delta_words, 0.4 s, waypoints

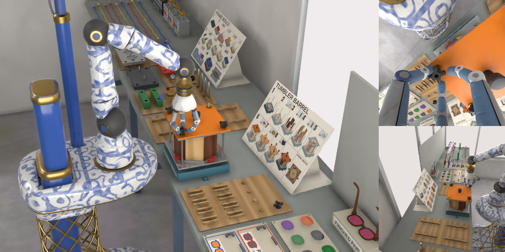R -18 1125 1788, -1 100 -1, 78 1 63, 31, tips 0 -27 147, 19 10 146, -20 11 146. Base. Camera 1349, 0 53 85, 100 0 0

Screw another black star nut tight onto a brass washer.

R left 1 up 1 away 11 ccw 1 open 20t500492499i509505501m492506501 B500500500
